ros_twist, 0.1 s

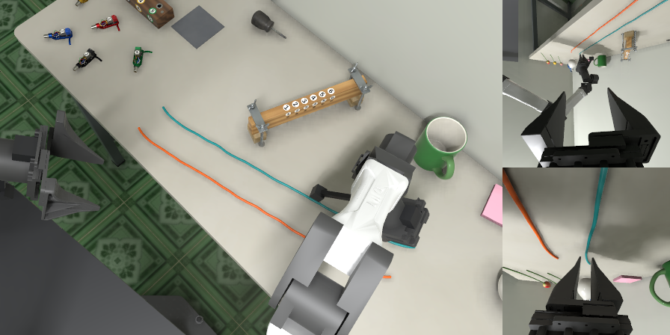R 533 -311 29, 10 -55 -83, 99 16 1, 19. L 244 87 240, 59 -70 -40, 75 66 -7, 75. Camera 177 -268 941, 31 24 -92, 62 -79 0

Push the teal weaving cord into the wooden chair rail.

right_twist: {linear: {x: 0.004, y: -0.015, z: -0.050}, angular: {x: -0.03, y: -0.02, z: 0.02}}
right_gripper: {position: 0.019}
left_twist: {linear: {x: 0.000, y: 0.000, z: 0.000}, angular: {x: 0.00, y: 0.00, z: 0.00}}
left_gripper: {position: 0.075}
